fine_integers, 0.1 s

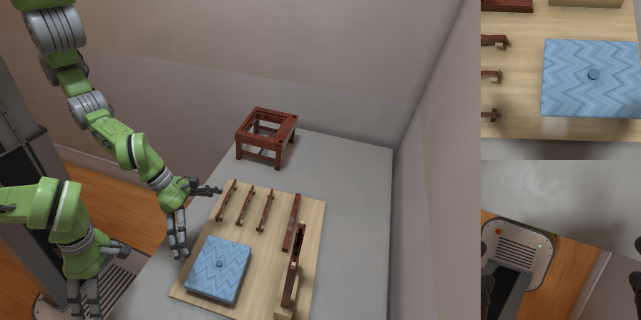R 442 -153 127, 0 1 -100, 39 -92 -1, 126, tips 18 -74 147, 18 74 147, -18 74 147, -18 -74 147. L 555 73 124, 59 8 -80, 13 -99 0, 126, tips 18 101 127, 18 -102 129, -18 -102 129, -18 102 129. Base. Camera 842 -315 735, -33 69 -64, 90 43 0
44202,-15287,12730,-30663,-6204,-74,12610,1842,-7384,14667,1842,7364,14674,-1842,7364,14674,-1842,-7365,14673,55528,7256,12410,-29301,-1948,-9778,12610,1842,10070,12750,1842,-10203,12877,-1842,-10202,12877,-1842,10205,12877,0,0,0

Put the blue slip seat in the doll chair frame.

44119,-15239,12779,-30673,-6209,-85,12610,1842,-7381,14669,1842,7362,14675,-1842,7362,14675,-1842,-7362,14675,55472,7308,12415,-29297,-1949,-9800,12610,1842,10084,12735,1842,-10213,12878,-1842,-10212,12879,-1842,10216,12877,2269,-3233,-26
